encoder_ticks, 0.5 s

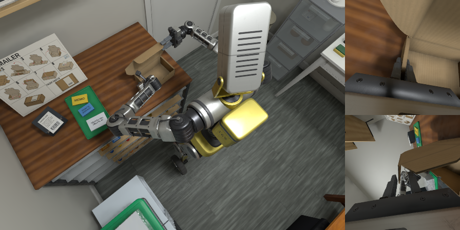R joints 49 19 -35 59 127 -79 11, 531 -30 1061, -11 99 0, -10 -1 -100, 30. L joints 61 44 -89 114 22 -76 87, 485 167 900, 64 7 -76, 12 -99 0, 9. Torso joints 473. Base. Camera -73 398 1921, 25 -24 -94, -59 -80 5
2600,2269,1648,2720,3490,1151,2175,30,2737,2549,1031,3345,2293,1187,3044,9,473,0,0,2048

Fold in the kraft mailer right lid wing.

2622,2325,1651,2742,3446,1125,2139,30,2735,2548,1030,3342,2292,1189,3045,0,473,0,0,2048
